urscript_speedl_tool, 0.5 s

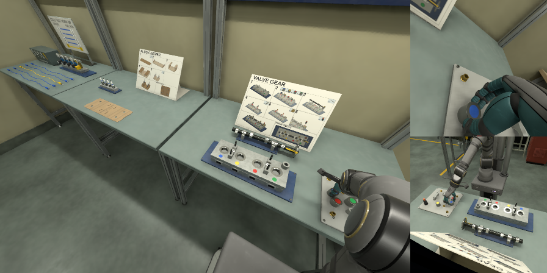R 512 569 260, 0 100 0, 88 0 47, 25, tips 13 20 104, 20 58 105, 6 58 105. Base. Camera 596, 0 71 71, 100 0 0

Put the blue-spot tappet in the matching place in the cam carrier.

speedl(in_tool([0.004, -0.004, -0.009, 0.00, 0.00, 0.00]), a=5)
rq_move(229)
set_thumb([0.002, 0.020, -0.007])
set_index([-0.002, -0.010, -0.002])
set_middle([-0.001, -0.010, -0.004])
set_base([0.000, 0.000, 0.000])
